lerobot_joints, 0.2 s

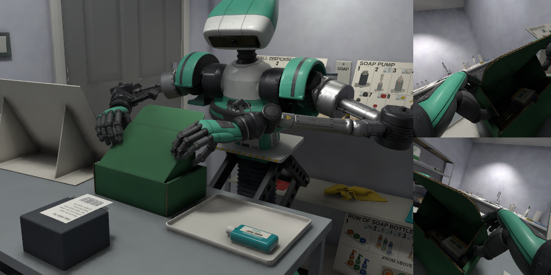R joints 58 66 -49 126 -131 27 -134, 547 -93 119, 36 54 -76, 76 30 57, 50, tips 15 14 125, 21 79 125, 4 79 125, -12 79 122, -28 81 109. L joints 59 73 -51 131 35 -28 64, 534 112 122, 41 -51 -76, -78 23 -58, 50, tips 15 -14 124, 21 -79 126, 4 -79 125, -12 -79 121, -27 -81 109. Torso joints 172. Base. Camera 1253 696 408, -78 -57 -25, -59 81 2
{"right_j1.pos": 58.3, "right_j2.pos": 66.5, "right_j3.pos": -48.9, "right_j4.pos": 125.8, "right_j5.pos": -131.0, "right_j6.pos": 27.3, "right_j7.pos": -133.5, "right_grip.pos": 52, "right_thumb_x.pos": 15.5, "right_thumb_y.pos": 14.2, "right_thumb_z.pos": 124.6, "right_index_x.pos": 20.9, "right_index_y.pos": 79.3, "right_index_z.pos": 125.2, "right_middle_x.pos": 3.9, "right_middle_y.pos": 78.9, "right_middle_z.pos": 125.3, "right_ring_x.pos": -12.4, "right_ring_y.pos": 79.0, "right_ring_z.pos": 121.8, "right_little_x.pos": -27.5, "right_little_y.pos": 80.9, "right_little_z.pos": 109.2, "left_j1.pos": 59.1, "left_j2.pos": 73.1, "left_j3.pos": -51.5, "left_j4.pos": 131.5, "left_j5.pos": 34.9, "left_j6.pos": -27.7, "left_j7.pos": 64.1, "left_grip.pos": 52, "left_thumb_x.pos": 15.1, "left_thumb_y.pos": -14.0, "left_thumb_z.pos": 124.0, "left_index_x.pos": 21.3, "left_index_y.pos": -79.4, "left_index_z.pos": 125.6, "left_middle_x.pos": 4.1, "left_middle_y.pos": -79.1, "left_middle_z.pos": 125.0, "left_ring_x.pos": -12.5, "left_ring_y.pos": -79.3, "left_ring_z.pos": 121.3, "left_little_x.pos": -27.0, "left_little_y.pos": -80.8, "left_little_z.pos": 109.4, "t1.pos": 172.1, "forward.pos": 0.0, "left.pos": 0.0, "turn_left.pos": 0.0}

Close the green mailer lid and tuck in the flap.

{"right_j1.pos": 70.6, "right_j2.pos": 65.8, "right_j3.pos": -56.0, "right_j4.pos": 122.5, "right_j5.pos": -113.6, "right_j6.pos": 36.2, "right_j7.pos": -146.3, "right_grip.pos": 50, "right_thumb_x.pos": 16.3, "right_thumb_y.pos": 15.4, "right_thumb_z.pos": 124.6, "right_index_x.pos": 20.8, "right_index_y.pos": 78.1, "right_index_z.pos": 125.2, "right_middle_x.pos": 3.8, "right_middle_y.pos": 77.7, "right_middle_z.pos": 124.7, "right_ring_x.pos": -12.5, "right_ring_y.pos": 78.5, "right_ring_z.pos": 121.8, "right_little_x.pos": -27.5, "right_little_y.pos": 81.2, "right_little_z.pos": 109.3, "left_j1.pos": 70.8, "left_j2.pos": 72.0, "left_j3.pos": -57.2, "left_j4.pos": 128.5, "left_j5.pos": 58.0, "left_j6.pos": -35.8, "left_j7.pos": 45.3, "left_grip.pos": 49, "left_thumb_x.pos": 16.3, "left_thumb_y.pos": -15.7, "left_thumb_z.pos": 124.2, "left_index_x.pos": 20.8, "left_index_y.pos": -75.6, "left_index_z.pos": 125.4, "left_middle_x.pos": 4.1, "left_middle_y.pos": -77.9, "left_middle_z.pos": 125.1, "left_ring_x.pos": -12.5, "left_ring_y.pos": -79.4, "left_ring_z.pos": 121.2, "left_little_x.pos": -27.0, "left_little_y.pos": -81.5, "left_little_z.pos": 109.4, "t1.pos": 171.2, "forward.pos": 0.0, "left.pos": 0.0, "turn_left.pos": 0.0}
